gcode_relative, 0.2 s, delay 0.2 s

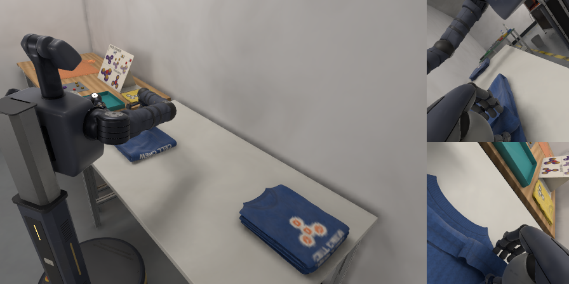R 658 24 53, 14 -27 -95, 52 84 -17, 33, tips 15 23 124, 21 71 125, 4 71 125, -13 72 121, -28 74 109. L 464 135 53, -13 -39 -91, 46 79 -41, 32, tips 15 -23 124, 21 -70 125, 4 -70 125, -12 -71 121, -27 -73 109. Base. Camera -661 -847 876, 81 27 -52, 35 -94 5

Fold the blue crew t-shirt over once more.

T1 G91 G1 X-0.4 Y-1.5 Z1.6 A0.9 B0.0 C0.0 S51.8
T1 M100 (thumb) -0.1 -4.1 0.0
T1 M100 (index) 0.0 3.9 0.0
T1 M100 (middle) 0.0 3.3 0.0
T1 M100 (ring) 0.0 3.8 0.0
T1 M100 (little) 0.5 3.4 0.1
T2 G91 G1 X0.2 Y-1.1 Z1.5 A0.6 B-0.5 C0.0 S52.2
T2 M100 (thumb) 0.0 4.1 0.0
T2 M100 (index) 0.0 -4.2 0.0
T2 M100 (middle) 0.0 -3.9 0.0
T2 M100 (ring) 0.0 -3.6 0.1
T2 M100 (little) -0.1 -3.9 0.1
